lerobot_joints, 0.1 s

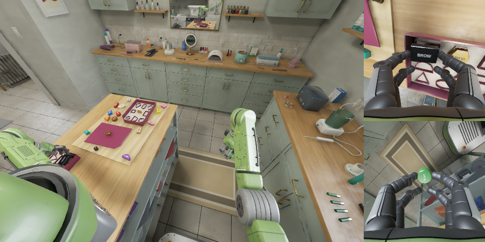R joints -10 8 55 51 117 151 -15, 559 -116 101, 0 -1 -100, -79 61 0, 25, tips 18 -20 146, 18 21 146, -18 14 145, -18 -14 145. L joints 74 49 1 50 153 117 74, 304 770 59, 22 3 -98, -97 -9 -22, 53, tips 19 34 147, 18 -35 147, -18 -29 146, -18 30 146. Torso joints 768. Base. Head 15 45. Camera 112 24 737, 68 18 -71, 26 -97 0
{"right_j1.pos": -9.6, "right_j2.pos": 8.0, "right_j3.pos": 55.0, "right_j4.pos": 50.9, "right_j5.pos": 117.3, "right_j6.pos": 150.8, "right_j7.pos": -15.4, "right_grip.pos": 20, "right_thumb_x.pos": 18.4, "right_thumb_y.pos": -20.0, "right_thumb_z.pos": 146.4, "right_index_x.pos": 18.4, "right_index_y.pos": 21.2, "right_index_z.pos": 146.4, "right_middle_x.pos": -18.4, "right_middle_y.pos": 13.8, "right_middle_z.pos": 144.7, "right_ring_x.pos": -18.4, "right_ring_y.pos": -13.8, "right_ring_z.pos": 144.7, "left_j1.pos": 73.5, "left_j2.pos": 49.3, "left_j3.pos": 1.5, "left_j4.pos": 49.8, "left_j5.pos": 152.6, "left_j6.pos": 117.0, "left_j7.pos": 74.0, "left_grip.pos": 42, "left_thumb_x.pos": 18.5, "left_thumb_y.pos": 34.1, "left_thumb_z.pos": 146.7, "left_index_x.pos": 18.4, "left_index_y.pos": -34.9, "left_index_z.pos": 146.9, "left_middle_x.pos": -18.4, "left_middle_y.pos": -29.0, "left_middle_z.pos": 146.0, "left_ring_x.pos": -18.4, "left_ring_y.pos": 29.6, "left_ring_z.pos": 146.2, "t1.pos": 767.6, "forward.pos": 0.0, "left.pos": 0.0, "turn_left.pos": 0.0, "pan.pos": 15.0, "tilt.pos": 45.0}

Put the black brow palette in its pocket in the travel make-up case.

{"right_j1.pos": -9.6, "right_j2.pos": 7.9, "right_j3.pos": 55.1, "right_j4.pos": 51.0, "right_j5.pos": 117.3, "right_j6.pos": 150.8, "right_j7.pos": -15.4, "right_grip.pos": 8, "right_thumb_x.pos": 18.4, "right_thumb_y.pos": -14.6, "right_thumb_z.pos": 144.7, "right_index_x.pos": 18.4, "right_index_y.pos": 13.5, "right_index_z.pos": 144.6, "right_middle_x.pos": -18.4, "right_middle_y.pos": 13.7, "right_middle_z.pos": 144.7, "right_ring_x.pos": -18.4, "right_ring_y.pos": -13.2, "right_ring_z.pos": 144.7, "left_j1.pos": 73.5, "left_j2.pos": 49.6, "left_j3.pos": 0.2, "left_j4.pos": 48.8, "left_j5.pos": 154.3, "left_j6.pos": 113.9, "left_j7.pos": 75.3, "left_grip.pos": 30, "left_thumb_x.pos": 18.5, "left_thumb_y.pos": 28.5, "left_thumb_z.pos": 145.7, "left_index_x.pos": 18.4, "left_index_y.pos": -26.7, "left_index_z.pos": 145.8, "left_middle_x.pos": -18.4, "left_middle_y.pos": -26.9, "left_middle_z.pos": 145.4, "left_ring_x.pos": -18.4, "left_ring_y.pos": 27.6, "left_ring_z.pos": 145.7, "t1.pos": 767.6, "forward.pos": 0.0, "left.pos": 0.0, "turn_left.pos": 0.0, "pan.pos": 15.0, "tilt.pos": 45.0}
